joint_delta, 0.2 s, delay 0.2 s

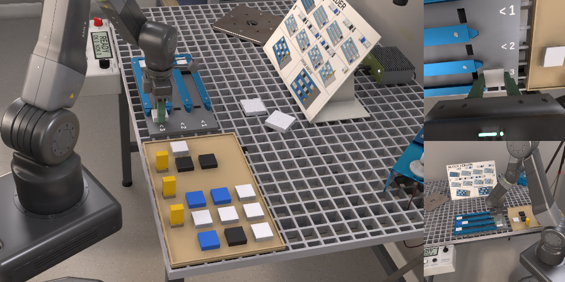R joints -22 34 111 0 35 49, 423 79 900, 0 0 -100, -45 -89 0, 39. Torso joints 482. Camera -274 -863 1771, 53 56 -63, 76 -65 6

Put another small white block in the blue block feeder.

R498510500500489502490
